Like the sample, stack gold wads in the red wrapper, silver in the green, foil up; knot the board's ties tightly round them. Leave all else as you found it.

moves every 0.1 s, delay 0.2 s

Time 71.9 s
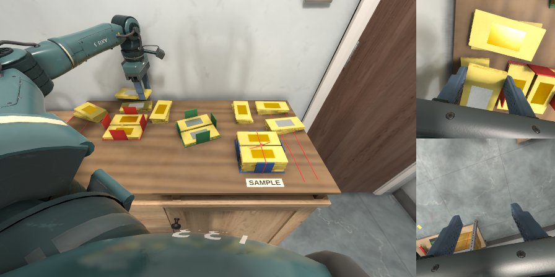C545 R614566218501600500509500600076e610544150 L443587396502600500492500400056e410539329 E535545

L543492471499523497500
L543495471499523498500
L544497471498523498500
L543499471498523498500
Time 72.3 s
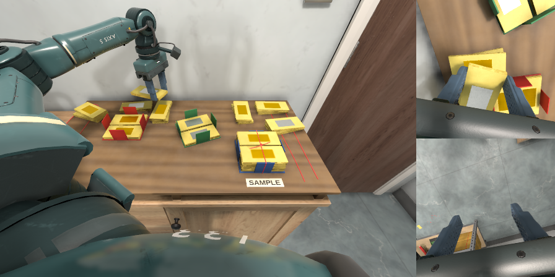C545 R614566218501600500509500600076e610544150 L461583384505600498460500408056e410539328 E535545

L543501471498523497500e513497508
L542503471498523497500e514497509
L542505472498523498500e518500511
L542508472498522499500e522500512
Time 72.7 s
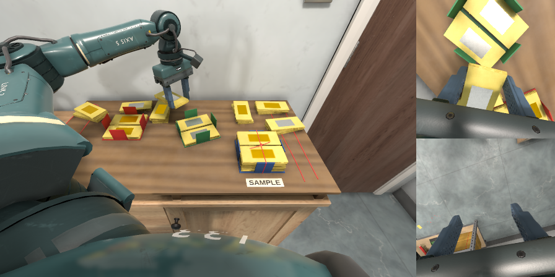C545 R614566217501600500509500600076e610544150 L480583371506600494431500428056e415538332 E535545

L540509472498521499500
L534507476498518498500
L525506482498514498500
L513504491499508499500
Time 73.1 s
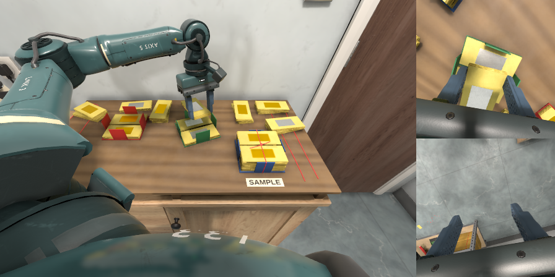C545 R614565217501600500509500600076e610544150 L498586359505599490411500454056e424538337 E535545

L504501497
L500500500
hold
hold
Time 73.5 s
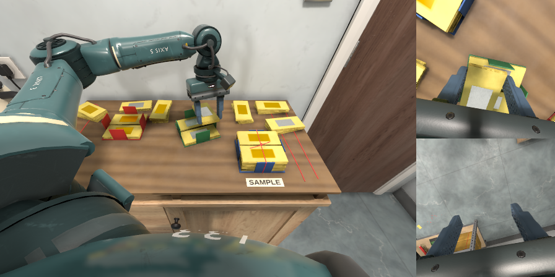C545 R614565218501600500509500600076e610544150 L503587356505599488407501464056e429539339 E535545

hold
L499505501499500500500
L499511502
L500512503
L501509503
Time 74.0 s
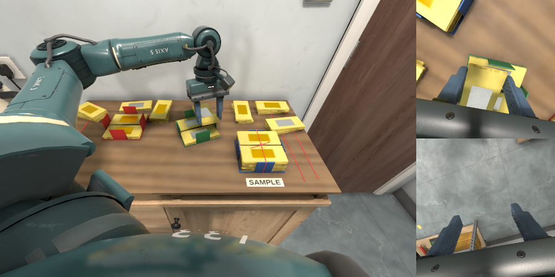C545 R614565218501600500509500600076e610544150 L502589356505599487407500463056e429539339 E535545

L501510502
L501514502501500501500
L501516501504500502500
L501515500506500502500
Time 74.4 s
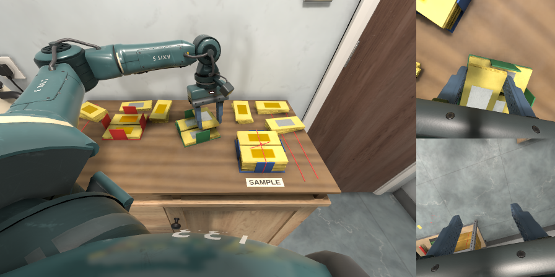C545 R614565218501600500509500600076e610544150 L503594357505599487407500463056e429541339 E535545

L501513500507500502500
L501512500508500503500
L501507500
L500503500502500501510
